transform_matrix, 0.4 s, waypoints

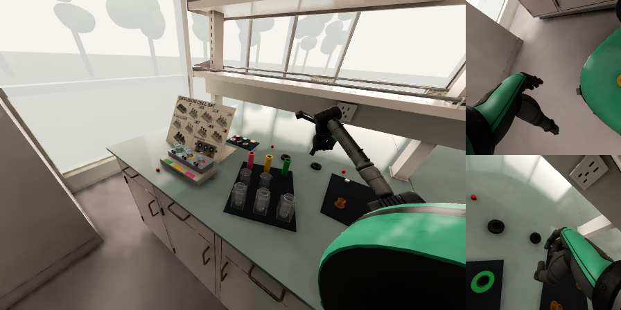R 420 -691 990, 1 1 -100, 21 -98 -1, 17, tips 17 24 106, 17 70 108, 6 43 74, -10 40 66, -21 39 60. L 131 312 419, -13 16 -98, -99 7 14, 96, tips 15 12 123, 21 -106 124, 4 -106 125, -13 -107 122, -28 -104 102. Base. Head -32 28. Camera 121 -49 1343, 70 -47 -54, -53 -85 5
right matrix: 0.977 0.212 0.010 0.420 0.212 -0.977 0.011 -0.691 0.012 -0.009 -1.000 0.990; gripper: 0.017; thumb: 0.017 0.024 0.106; index: 0.017 0.070 0.108; middle: 0.006 0.043 0.074; ring: -0.010 0.040 0.066; little: -0.021 0.039 0.060
left matrix: -0.087 -0.987 -0.131 0.131 -0.985 0.066 0.162 0.312 -0.152 0.144 -0.978 0.419; gripper: 0.096; thumb: 0.015 0.012 0.123; index: 0.021 -0.106 0.124; middle: 0.004 -0.106 0.125; ring: -0.013 -0.107 0.122; little: -0.028 -0.104 0.102
base: 0.000 0.000 0.000
head: -0.558 0.490

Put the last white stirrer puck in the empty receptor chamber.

right matrix: 0.977 0.212 0.007 0.420 0.212 -0.977 0.009 -0.690 0.009 -0.007 -1.000 0.990; gripper: 0.018; thumb: 0.016 0.024 0.106
left matrix: -0.087 -0.988 -0.131 0.131 -0.985 0.066 0.161 0.312 -0.151 0.143 -0.978 0.419
base: -0.001 -0.001 -0.019
